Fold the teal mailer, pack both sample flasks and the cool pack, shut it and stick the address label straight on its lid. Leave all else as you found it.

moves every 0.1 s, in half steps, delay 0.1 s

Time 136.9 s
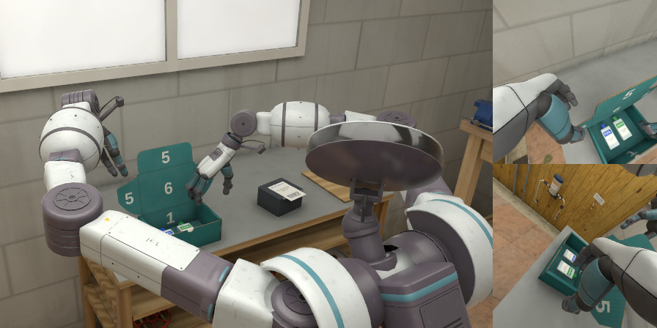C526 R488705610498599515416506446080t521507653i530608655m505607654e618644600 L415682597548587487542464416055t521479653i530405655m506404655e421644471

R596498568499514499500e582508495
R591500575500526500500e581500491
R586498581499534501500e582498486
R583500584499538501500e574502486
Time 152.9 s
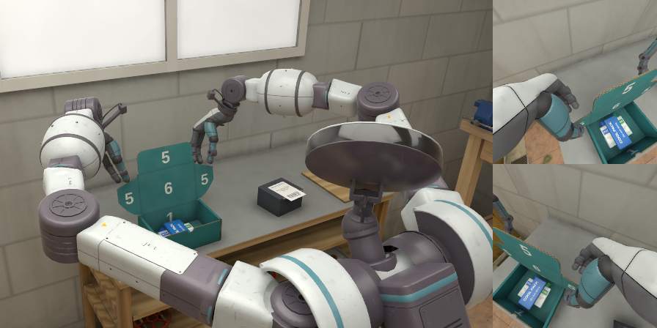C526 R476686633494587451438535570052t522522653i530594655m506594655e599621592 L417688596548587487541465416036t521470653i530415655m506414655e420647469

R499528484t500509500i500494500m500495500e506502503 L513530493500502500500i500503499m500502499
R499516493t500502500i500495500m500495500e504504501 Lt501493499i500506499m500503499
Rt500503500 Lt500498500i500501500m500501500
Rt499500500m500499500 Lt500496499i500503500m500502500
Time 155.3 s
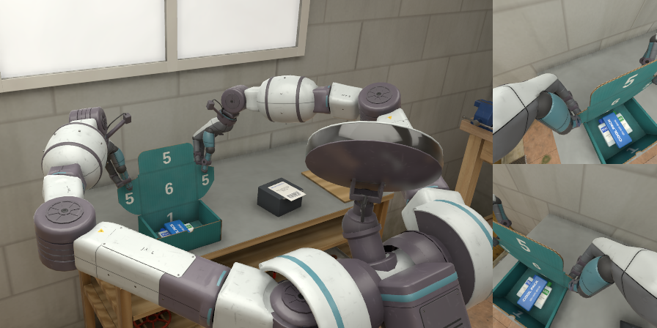C526 R476692631493587452439534571000t521546653i530565655m506565654e600621593 L420693595547587486540465415000t522453652i530434654m506434653e419649467

R511498489500534500500e528474495 L506498486500468500500m500506498
R516494482500550500500e540472495 L511496477500450500500
R516494476500556500500e538478496 L516498473500442500500
R513496476500558500500e531486497 L516498476500442500500
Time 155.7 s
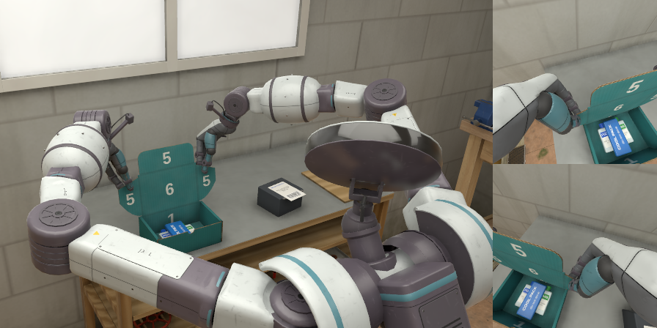C526 R477692629484587454454534582000t521546653i529564655m506565654e605617592 L421693593549587495556465425000t521453652i529435654m506433654e417647461

R510498476499558499500e521492499 L517498480500442500500
R507502476499558499500e513500501 L518502485499442499500
R503500475500558500500e503500500 L523502486499442499500
R500500472500558500500e492502500 L524502487499442499500
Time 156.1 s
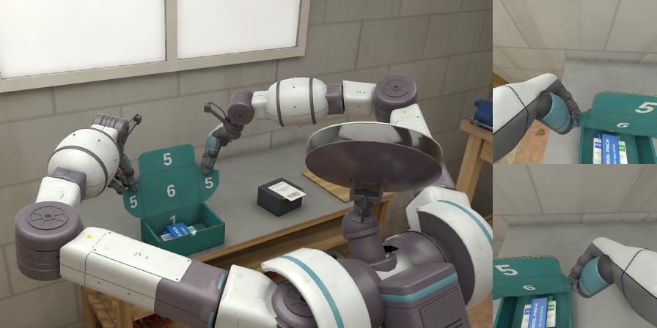C526 R479691625467587464490534593000t520546653i529563655m506566654e611615592 L424692589546587515581465453000t520453652i528436654m506433654e415643452

R499502470499558499500e480504500 L526504489499442499500
R495504469499558499500e469492494 L526506492499442499500
R492506472499558499500e459480487 L525508494499442499500
R489506472499558501500e452486488 L527510496499442499500
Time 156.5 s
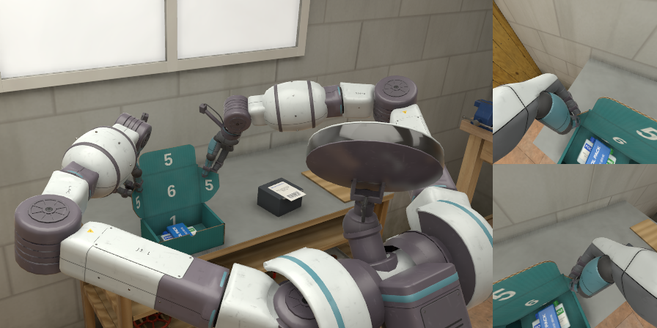C526 R480691621456588481528534590000t520546653i529564655m506566653e608615591 L427692587536587532593465489000t520453652i528436654m506433653e416639452

R486506472499556501500e451506495 L525512497499442499500t505479492i501513494
R485508473499556499500 L524512502499444499500
R483510474499556499500 L523514506499442499500
R485510479500546500500 L520514503501454499500
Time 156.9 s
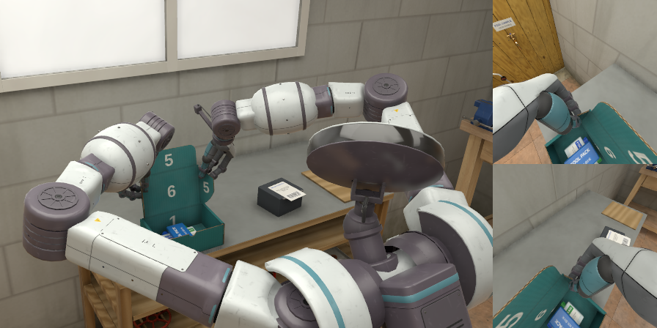C526 R479691617451587500561534572000t521546653i529564655m507566653e600614590 L432692586521587544590465526000t521454653i530436654m506433654e418636458

R490512482503524503500 L514516500504476501500
R496514484504506504500 L509518494506494503500e499500496
R497514486506498506500 L506518494507500504500
R499516487506498506500 L506518494508500503500
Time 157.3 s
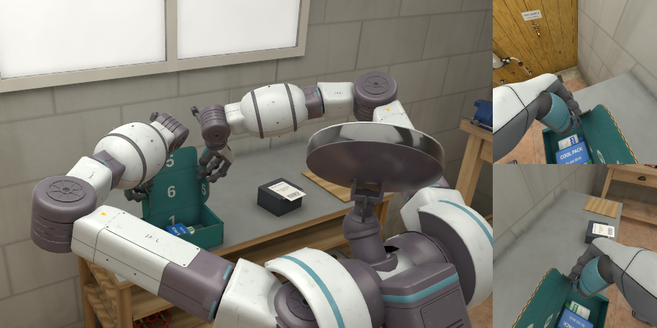C526 R479691614451586513574533558000t521546653i529564655m507566654e594612588 L434692586509586550583466543000t521454653i531436654m506433654e420635462

R497518489506498506500 L504520496508500503500
R497518489506498506500 L504520496508502503500
R497518489506498506500e511512509 L504520496507502504500
R489524477504494504500e513556527 L507520496506502503500
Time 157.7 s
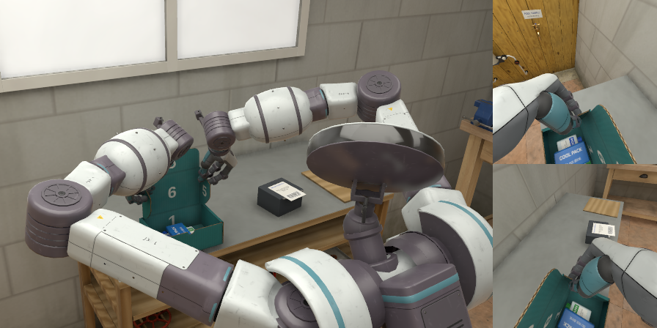C526 R480692613448583519573532560000t521546653i529564655m507566654e596611588 L435693584505583556585466541000t521454653i531436654m506433654e418635458

R483528472504490504500e512616547 L507520496506500503500i499511496
R487526476504492504500e515664555 L506520497508502503500
R501520496504500507500e521676550 L508518500508502503500i498514495
R510522501508502511500e525638531 L510524496511504506500e499512496
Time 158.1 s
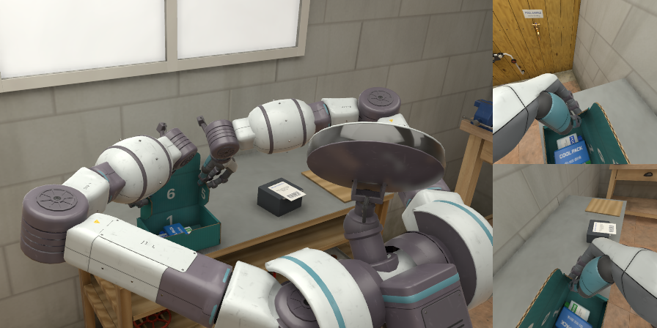C526 R480693608445580522570531564000t521546653i529565655m507566654e599629595 L436694581502580561586467540000t522454653i531434654m506434654e417636455

R513530490515500513500e528610520 L516532487514504509500
R513532482520496514500e524616513 L520534480518506513500
R514538477523496514500e523628509 L523538478520508514500e487548470
R517548477525492514500e530612504 L523548478521512519500e479580467
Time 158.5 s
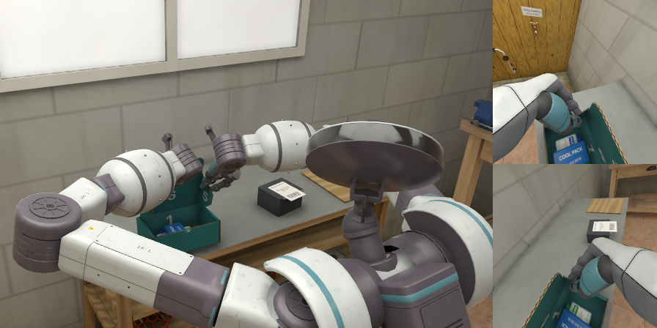C526 R482695606439573531568529567000t519545653i529562654m507566654e604654600 L438696578497572569588470536000t522454653i530435655m506434654e415639451

R516558476528486511500e534590500 L520558477521516521500e479600459
R516566479527482507500e538568499 L519564479518520521500e483596457
R513566482525480506500e537552497 L514562483515520521500e490588459
R509556486523480503500e535552496 L510552490514520520500e493578462
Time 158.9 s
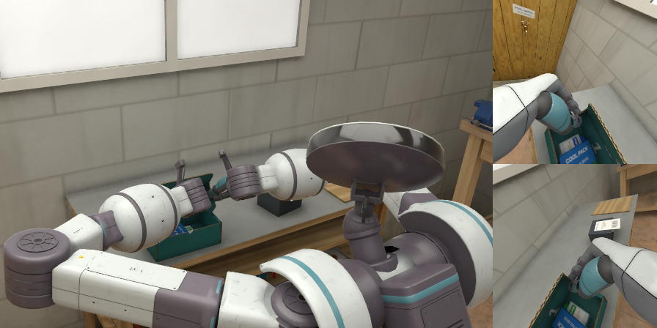C526 R486702602430560539561520577000t521544654i529563655m507564653e610671600 L442704573494560579595479524000t523454653i529434655m506434654e412655443

R506552489520482500500e530558493 L509546494510518518500e497568466
R501540493511486497500i499483493m500496498e520544494 L506534500506512511500e499544479
L504516504e500518492
hold
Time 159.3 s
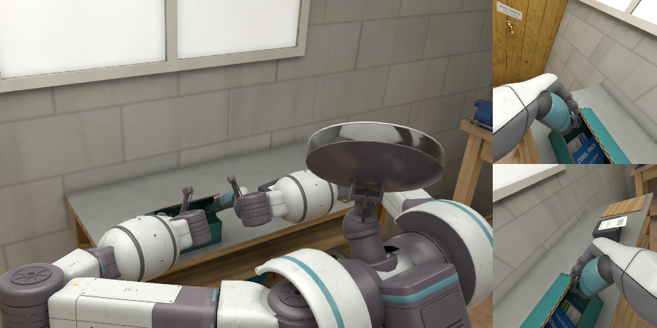C526 R488709599425552541553509584000t521543654i529565655m507563653e615680599 L443711570494553585599490513000t523454653i529434655m506435653e411668436

L501506507497504500500
hold
R496512501
R496510501t501514496i501491497m500498500 L504504507t501489497i500508497m500502499
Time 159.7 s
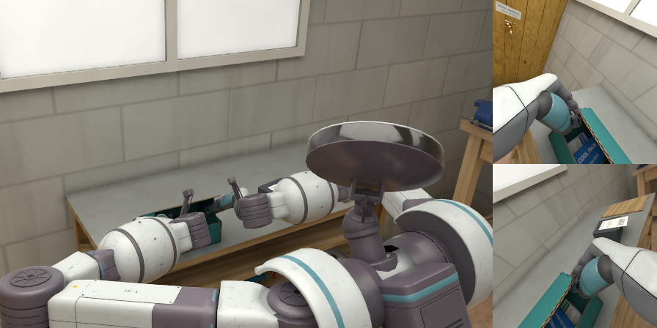C526 R488710599425552541552509585000t521544654i527565655m506563653e615681599 L443712570494552585599490513000t523454653i529434655m506435653e411668436

Rt501500500i500499500m500499500e506518497 L504502507t501500500i500501500m500501500e500510500
R496508501t500499500i500501500m500501500e504526496 Lt500501500i500499500m500499500e501518499
R496506501e503530494 L500502506m500498500
Rt500500499i500500499m500502499e504524496 L500498506t499500499i500500499e501518496
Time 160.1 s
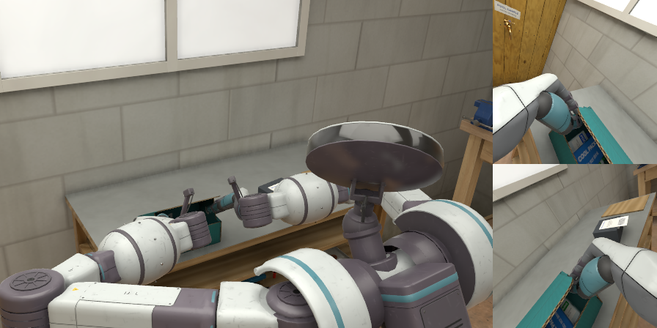C526 R488710599425553540552509585004t522541654i527567656m506564653e616683599 L444712571495553585599490512003t523456653i529431656m506435653e411670436

R499500501t500499500i500500499m500502500e503524494 L500496503t499501499i500500499m500498500e501522496
R506496492t500496499i499504499m500506500e504530493 L506494492t499505499i500496499m500494500e501526490
R516490473t500492499i500514500m500510501e504538490 L517488475t499509500i500489499m500489501e500526483
R526484458500500500500t500491499i501519499m500513501e504544487 L527482459t499511501i500486498m500487501e499528476
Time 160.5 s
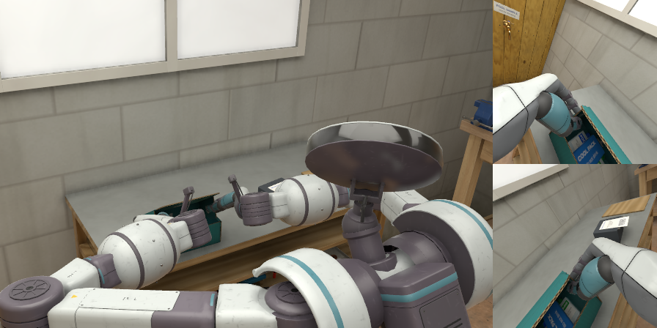C526 R489709598425554539551510586009t522539653i526570655m506568653e616688598 L444710570496553584599490512009t522459652i530428655m506430653e411673435

R531478452t500491500i503515499m500514501e501536490 L531480452t499511501i500485499m500486501e503530475
R531468466501500499500t500491500i503509499m500513501 L516482459499502501500t500511500i500489500m500487500e502528467
R528452489504496496500i502503500m500509501 L490486470496508501500t500512500i500491501m500488500e499514448
R527436507510490490500t500497501 L468488479490520504500t500510500i500494501m500490500e498486426
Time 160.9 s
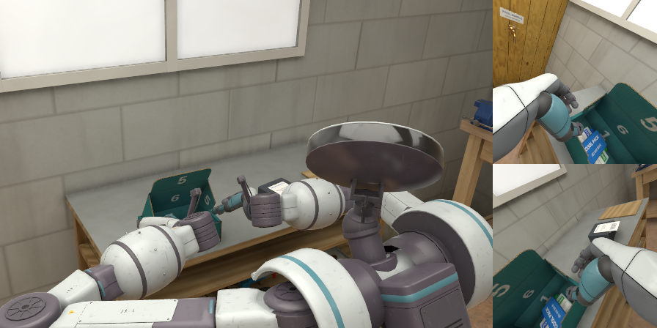C526 R495704590425554539551509586037t521528653i529587654m506585654e617694596 L449706561496554584599491511039t521472653i530411654m506414654e412679429

R528430511517478480500t500501500 L459488481483532508500t500505500e496462411
R528428511524470473500 L456486484479542513500t500501500
R527428510527466470500 L456486487477546514500
R516428507528466469500e554424506 L455488497476546515500
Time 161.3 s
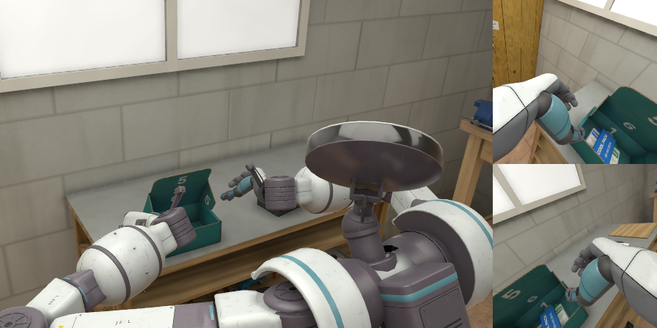C526 R500690592427560534536491593039t522528653i530588654m506587654e626682599 L442705557511564576599497489052t521479653i530407655m506406654e411674414

R499426504528468469500e534422506 L455492511474546514500
R476434498527468470500e511430506 L459496524476546513500
R455448494526468472500e487442504 L466502534476546513500
R439460490527466470500e469448503 L474504542477546514500
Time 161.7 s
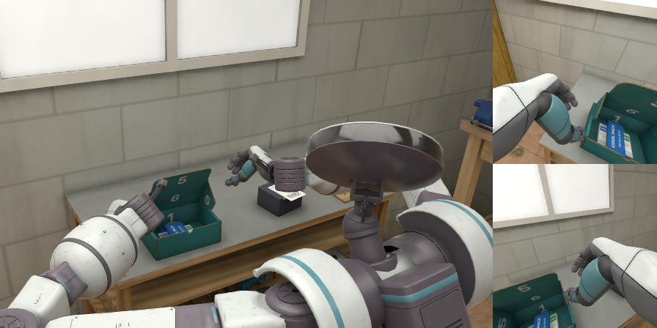C526 R499676592434568531510467594039t522528653i530588654m506587655e633667600 L434704559525578557591501458052t521478653i530407655m506406654e412668405

R429470485527466470500e462452504 L481504547477546514500
R428478484527466470500e458456503 L486506548476546513500
R427484483527466473500e455458500 L488506548476544513500
R425484481527466473500 L493504538483536511500
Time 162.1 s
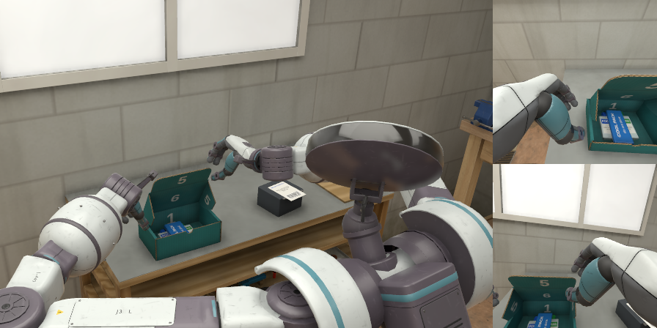C526 R486671589443576531480451585039t522528653i530588654m506587655e626657601 L431706567533588533573499431052t521478653i530407655m506406654e411664415

R424484483526468472500 L497502520
R441486486520474477500 L497502503497504503500
R469490489511486489500
R493498496
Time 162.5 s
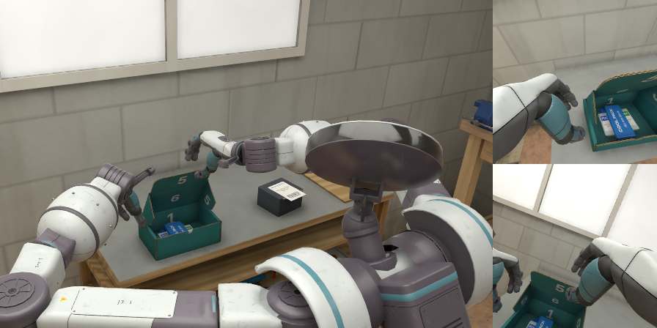C526 R473668586450580533456444570039t522528653i530588654m506587655e616649600 L430707570533591524564497423052t521478653i530407655m506406654e410662422

hold
hold
hold
L500500500
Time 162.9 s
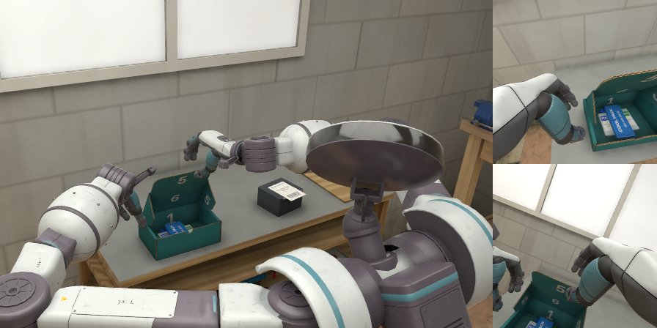C526 R473668586450580533455444569039t522528653i530588654m506587655e615649600 L430706570533591524564497423052t521478653i530407655m506406654e410662422

R499500499
R499500499
hold
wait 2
R492516500t500503500i500498500m499496500e496502501 L513514507500502500500
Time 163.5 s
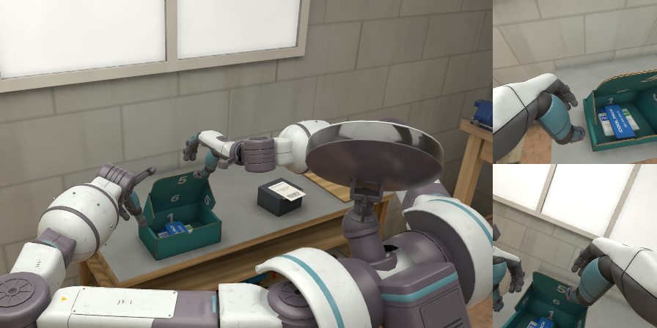C526 R472668586450580533455444569039t522528653i530588654m506587655e615649600 L430706570533591524564497423052t521478653i530407655m506406654e410662422

R484532501t500504500i500497500m499495500e483512500 L528528514
R479540507t500504500i500497500e480518500 L535542519500504500500e500510520
R477536514500502500500t500504500i500497500e480518500 L528542517
R477534514t500499500i500500501e480520500 L517540511500502500500
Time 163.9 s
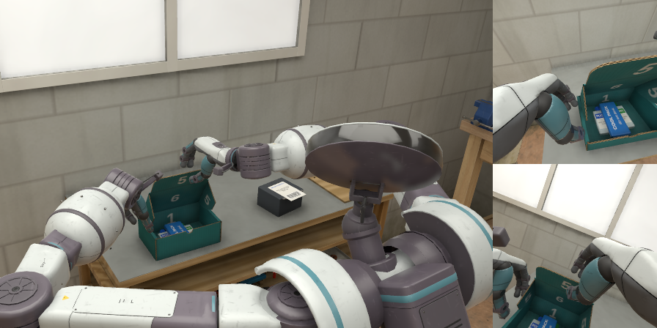C526 R469674587450580533455444570031t522532653i530585654m505583654e613651601 L435712573533591523562497422052t521478653i530407655m506406654e410664425

R480534511500502500500t500506499i500497499m501497499e484524501 L507538504
R487524507t499500500i500500501m500499500e489514500 L500522500
Rt500501500i500498500m500499500
Rt501508498i500493499m500497499 L501518501
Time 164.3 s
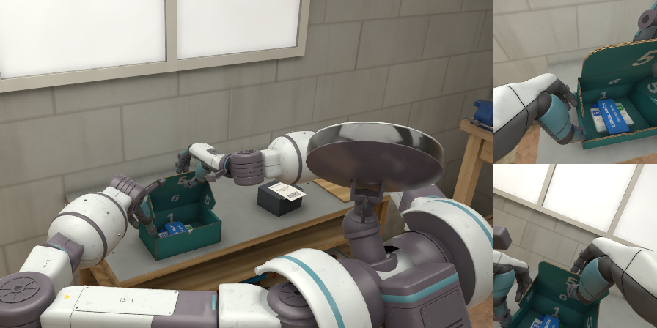C526 R466679588451580534456444570027t521535653i530583655m506581654e609654601 L437716574534591523562497422052t524478653i530407655m506406654e410665427

R499500504t500499500i500498499m500501500 Lt497500501
Lt496500501
Ri500503501
Rt500498501 Lt495500500
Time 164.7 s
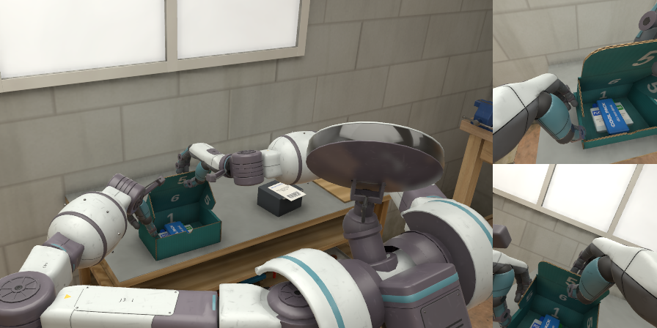C526 R466679589451580534456444570026t522535652i530581654m506581654e609654601 L437716574534591522562496421051t524478653i530407655m506406654e410665427

R497502506
R499502507
Lt495501500
hold
Lt494501500
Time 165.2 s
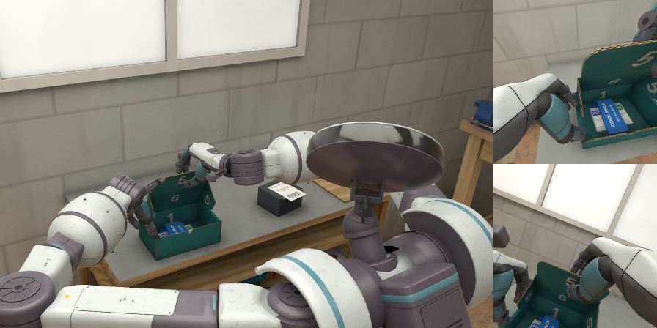C526 R466679589451580534456444570028t522534653i530582655m506582654e610654601 L437716574534591522562496422051t523478653i530407655m506406654e410665427

hold
Rt500503500i500497500m500497500
Rt500505500i500495500m500496500 Lt494501500
Rt500505500i500495500m500495500
Rt500505500i500495500m500495500
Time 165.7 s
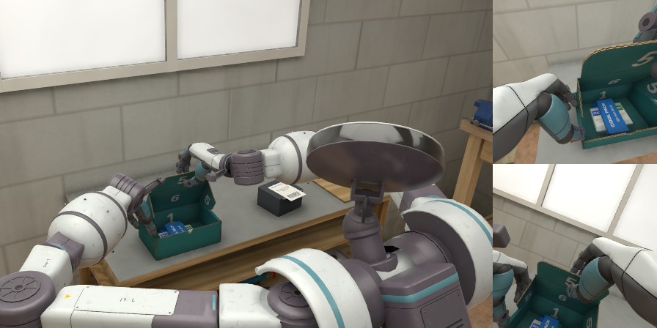C526 R466679589451580534456444570023t522536653i530579655m506580654e610654601 L437716574534591522562496422051t522478653i530407655m506406654e410665427

Rt500504500i500495500m500495500 Lt494501500
Rt500504500i500494500m500495500
Rt500504500i500494500m500495500
Rt500504500i500494500m500495500
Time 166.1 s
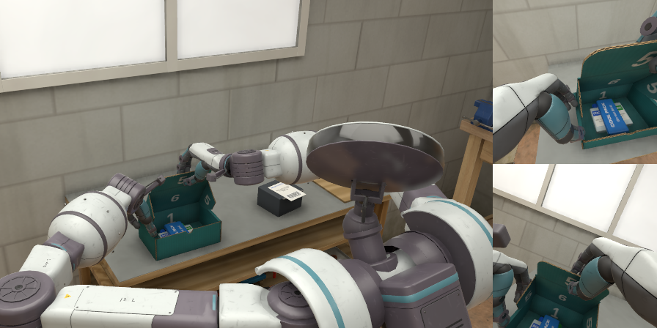C526 R466679589451580534456444570011t522542653i530573655m506574654e610654601 L437716574534591522562496422051t522478653i530407655m506406654e410665427

Rt499504500i500494500m500495500
Rt499504500i500495500m500495500
Rt500505500m500495500
Rt501507498i500494498m500499499
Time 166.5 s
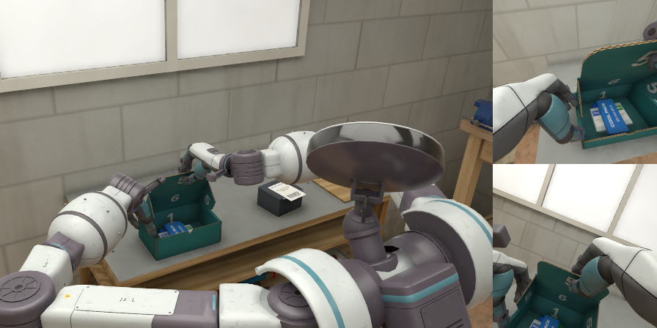C526 R466679589451580534456444570001t521545654i530567655m506568654e610654601 L437716574534591522562496422051t522478653i530407655m506406654e410665427

Rt502515494i500489495m501497497 Lt494502500
Rt503523490i499484492m501495496
R500508497510500507500t502522491i499485493
R507516484530502519500t502522492i499484494m500494498e499534501
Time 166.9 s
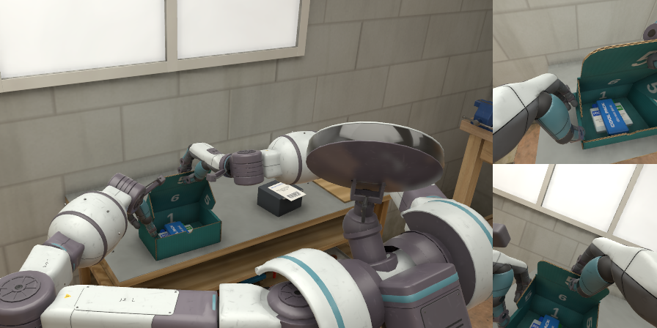C526 R466679589450580534457443570000t522548653i529566654m506566653e610655601 L437716574534591522562496422052t521478653i530407655m506406654e410665427

R514528475548502529500i500483493e499554501
R514534475555502533500e494564500
R513536479556502534500e489568497
R509540483555500533500e486572494
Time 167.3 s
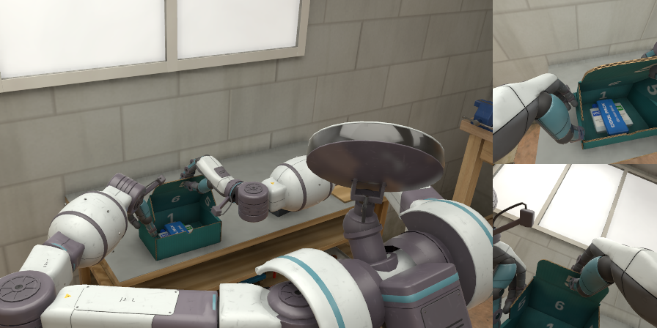C526 R468682586438554556471417548000t522548653i531566655m506566654e609663601 L437716574534591522562496422051t521478653i530407655m506406654e410665427

R504544487555500533500e482568493
R501548493554500531500e477562491
R497550500552500530500e473554490
R494550506548500529500e469550489
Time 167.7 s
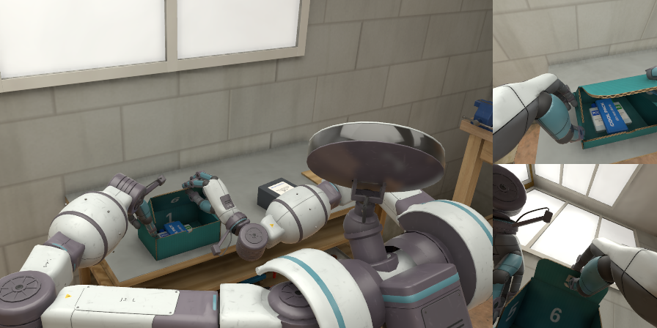C526 R470687583430516569492401514000t523549653i531567655m506566654e606676599 L437716574534591522562496422051t521477653i529406655m506406654e410665427

R490550510544500527500e465544487
R487548515538500521500e462536487 Lt495503500
R483544520531502517500 Li501500500
R481540524525502514500 Lt496503500
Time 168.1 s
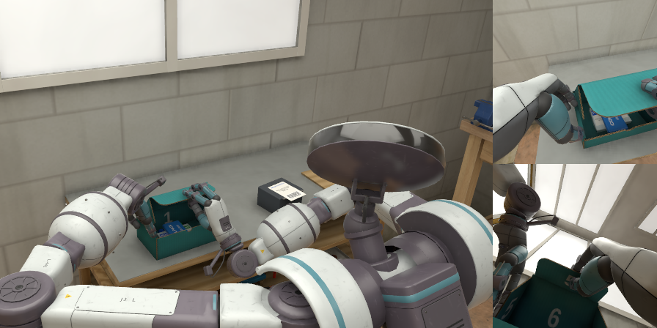C526 R470693584429483569509402485000t522550652i531567655m506567654e600684597 L437716574534591523562497422052t520478653i529406655m506406654e410665427

R484532521518500510500t501519492i497481492m501492496e483536489
R487520515e496524493 Lt497503501
hold
Rt503521492i501484493
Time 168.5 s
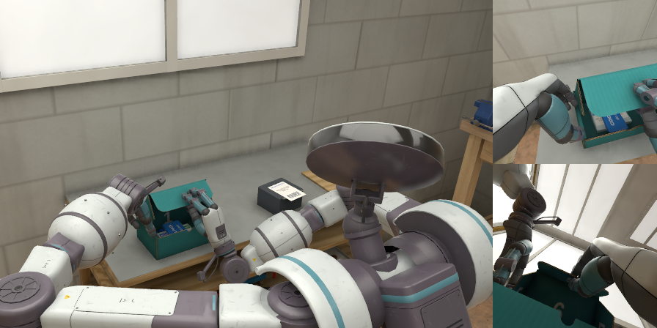C526 R468697586431471566516405475000t521548653i528565654m506567654e597690595 L437716574534591523562497422052t520478654i530406655m506406654e410665427

hold
Rt503517494i501487495m500494497 Lt497503500
Rt500507498i499495498m500498499
R496506504t499500500i498500500m500501500
R497504506t499499500i498500500 Lt497503499
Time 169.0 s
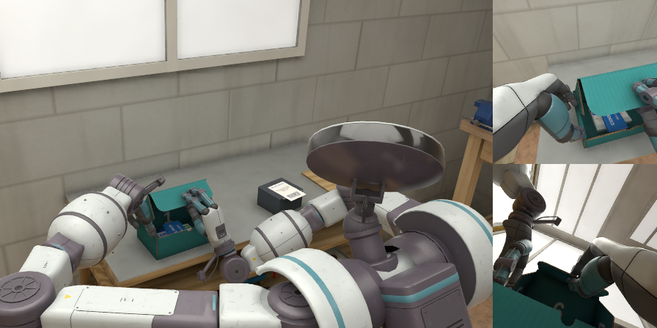C526 R468697586431471566516405475000t521547653i529566655m506567654e597690595 L437716574534591523562496422052t521478654i530406655m506406654e410665427

R496500504499502499500i499500500 Li499500500
R501494487492502494500t500499500i499500500m500501500
R507490470485500490500t500497500i499502499m500502500
R513486462477502486500t500494500i500509500m500507500e521490507 Lt498502500
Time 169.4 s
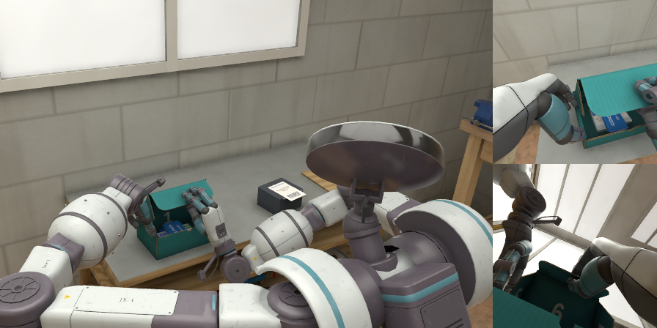C526 R468696584431475568513403478003t520546653i527569655m506569655e597690595 L437716574534591523562497422053t521479653i530407654m506406654e410665427

R513486468476504484500t501491500i501516500m500512500e517490506
R513484470475504486500t501489500i501517498m500512500e514490506
R514484475473504484500t501488500i503512499m499511500e516492504 Lt500499500i500501500
R513478479470506481500t500488500i502508500m499510500e510488504 Lt501494500i500504500m500502500
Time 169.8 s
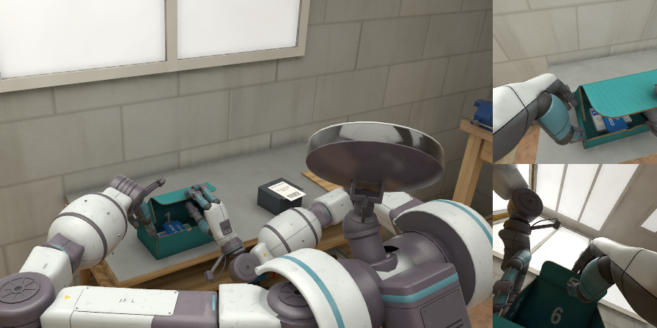C526 R471694578431494572503400495027t521536653i528584654m506581654e601689596 L437716574534591523562497422053t521479653i530406654m506406654e410666427

R510468485466508480500t500488500i502507501m500510500e508482506 Lt501490499i500506499m500503499
R506464486465508479500t500489500i500507500m500510500e499478504
R504462487463506477500t500493500e496474504 Lm500502500
R499460496463506474500t500497500i500503500e494468506 Lt500494500i500500501m500500501
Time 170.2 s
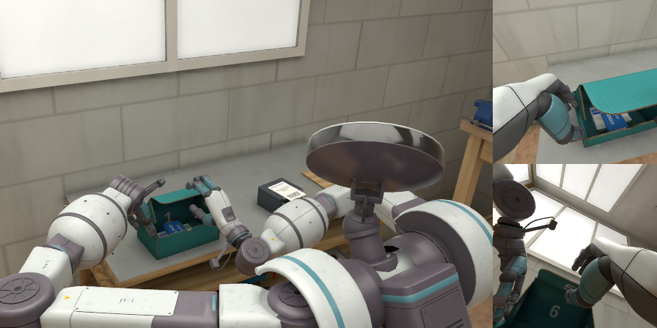C526 R473688574436521574489402518051t521522653i530593654m506594655e602685597 L437716573534591523562497421047t522477653i530411654m506408653e410665427

R493452510462506473500e491458506 Lt500496500i500498501
R489450517461506471500e489452506 Lt500498500i500497500m500499500
R487452518458506471500e480448503 Li500496500m500499500
R481458527459506470500 Lt500499500
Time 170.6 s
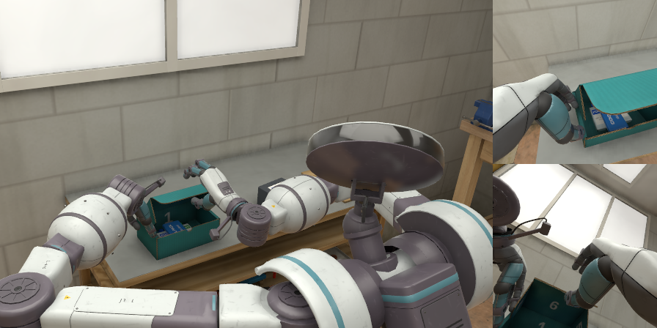C526 R473680575445551566473414544055t521520653i530595655m506596655e601678599 L437716573534591523562497421047t522476653i530411654m506408654e410665427

R477464537459506470500 Li500497501m500499500
R474470542461506469500e476458498 Lt499500500
R473472544459504470500e475456497
R469484545462504470500e470464496
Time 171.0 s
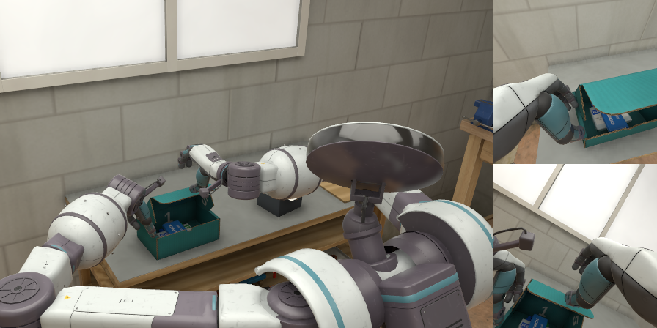C526 R469673581462578550460437566055t521520653i530595655m506596655e596669599 L437716573534591523562497422048t522477653i530411654m506407654e410666427

R469500548463502471500e472476494
R467510549466502472500e468484493 Li500496500
R469512551469502474500e468484493
R477508534480502483500
